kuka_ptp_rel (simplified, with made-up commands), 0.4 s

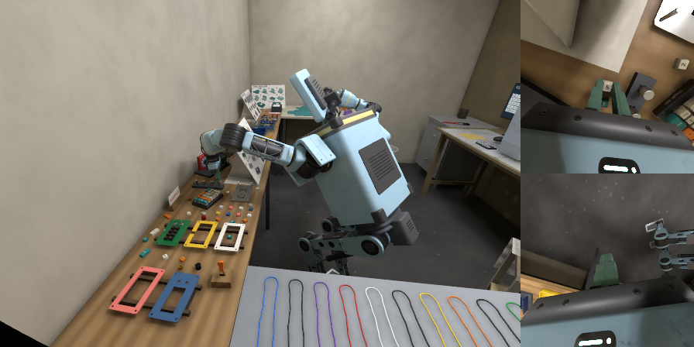R joints 159 70 -98 104 -74 110 138, 461 -412 192, -1 0 -100, -98 22 1, 0. L joints -17 134 30 82 130 -69 58, 559 413 16, -11 -11 -99, -72 69 1, 17. Torso joints 244. Base. Camera -435 1009 645, 66 -60 -46, -68 -74 -1

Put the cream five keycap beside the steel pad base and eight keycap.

R: PTP_REL {A1 0.03, A2 -0.01, A3 0.01, A4 0.07, A5 0.03, A6 0.02, A7 0.08}
L: PTP_REL {A1 4.74, A2 -3.03, A3 0.56, A4 -4.22, A5 2.38, A6 -11.03, A7 -6.31}
L: GRIP(0.0)
